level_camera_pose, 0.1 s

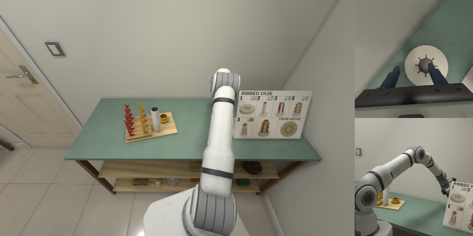R 331 649 851, 36 86 35, 68 1 -73, 68. Camera 1525, 0 71 70, 100 0 0
R583662463536586535568501427068

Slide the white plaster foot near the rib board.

R582669464536586536569501428068
